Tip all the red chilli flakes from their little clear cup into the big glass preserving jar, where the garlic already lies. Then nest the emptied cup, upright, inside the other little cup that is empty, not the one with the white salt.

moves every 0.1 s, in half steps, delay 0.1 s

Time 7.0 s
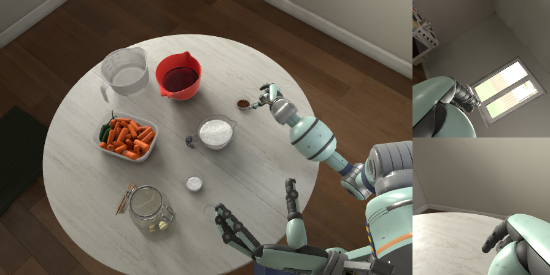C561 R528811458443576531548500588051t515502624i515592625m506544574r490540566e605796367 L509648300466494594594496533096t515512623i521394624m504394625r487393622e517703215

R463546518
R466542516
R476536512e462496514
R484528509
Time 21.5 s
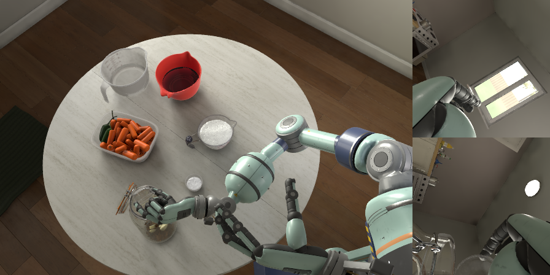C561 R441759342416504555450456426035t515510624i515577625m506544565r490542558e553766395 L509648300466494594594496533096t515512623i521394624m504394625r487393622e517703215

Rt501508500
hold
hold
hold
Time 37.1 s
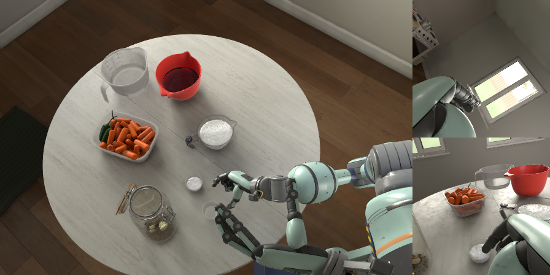C561 R494801360441576472457500591051t515501624i515591626m506544574r490540566e610794373 L509648300466494594594496533096t515512623i521394624m504394625r487393622e517703215

R512482505
R507492502
hold
hold
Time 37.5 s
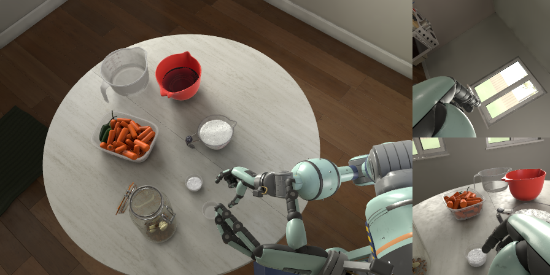C561 R496797361441576472458500591051t515501624i515591626m506544574r490540566e611793375 L509648300466494594594496533096t515512623i521394624m504394625r487393622e517703215

hold
hold
hold
hold
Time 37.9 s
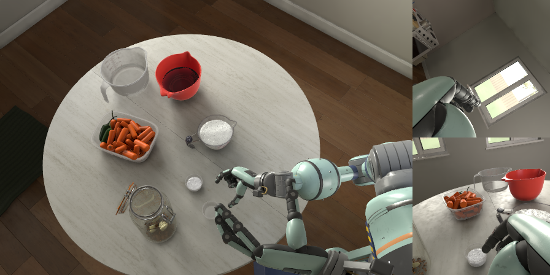C561 R496797361441576472458500591051t515501624i515591626m506544574r490540566e611793375 L509648300466494594594496533096t515512623i521394624m504394625r487393622e517703215

hold
hold
hold
hold
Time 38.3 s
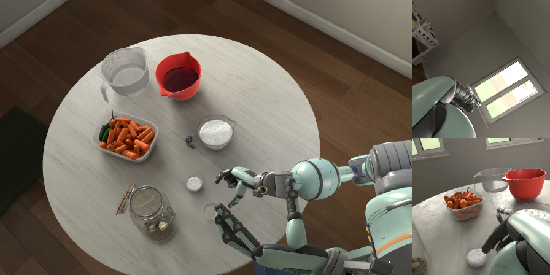C561 R496797361441576472458500591051t515501624i515591626m506544574r490540566e611793375 L509648300466494594594496533096t515512623i521394624m504394625r487393622e517703215

hold
hold
hold
hold
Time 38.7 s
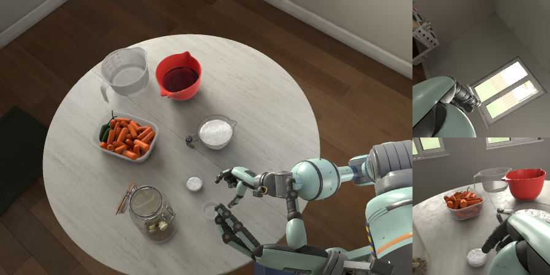C561 R496797361441576472458500591051t515501624i515591626m506544574r490540566e611793375 L509648300466494594594496533096t515512623i521394624m504394625r487393622e517703215

hold
hold
hold
hold
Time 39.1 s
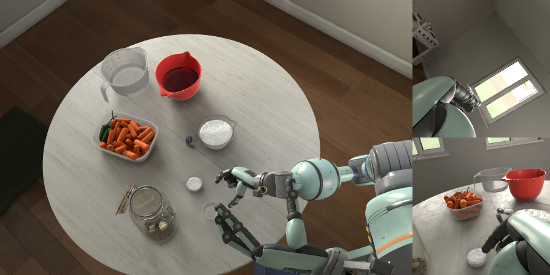C561 R496797361441576472458500591051t515501624i515591626m506544574r490540566e611793375 L509648300466494594594496533096t515512623i521394624m504394625r487393622e517703215

hold
hold
hold
hold
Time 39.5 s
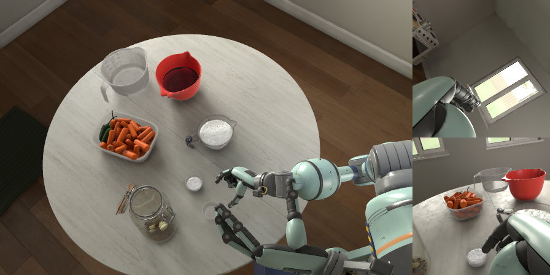C561 R496797361441576472458500591051t515501624i515591626m506544574r490540566e611793375 L509648300466494594594496533096t515512623i521394624m504394625r487393622e517703215

done
